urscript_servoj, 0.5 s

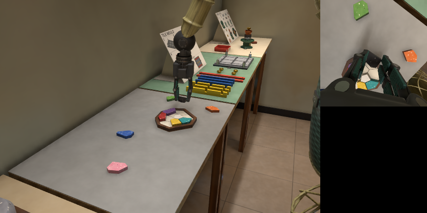R joints 142 9 -2 119 -16 -23 90, 638 -284 76, 0 0 -100, -99 -14 0, 38. Torso joints 623. Camera 356 755 517, 32 -85 -42, -94 -34 -1
servoj([2.4799, 0.1549, -0.0264, 2.0750, -0.2758, -0.4098, 1.5704])
rq_move(169)
set_torso([0.623])

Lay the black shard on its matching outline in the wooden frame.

servoj([2.4517, 0.2258, 0.1238, 2.0675, -0.5873, -0.4637, 1.1608])
rq_move(179)
